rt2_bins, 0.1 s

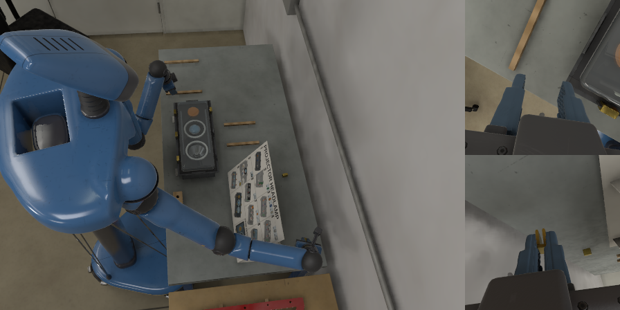R 647 -408 90, 31 50 -81, -85 52 -1, 10. L 331 466 158, 27 26 -93, 7 -96 -26, 40. Base. Camera 130 -746 1587, 21 47 -86, 94 -33 6

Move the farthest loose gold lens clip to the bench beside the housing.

0 127 135 146 128 128 128 255 128 128 128 128 128 128 147 128 128 128
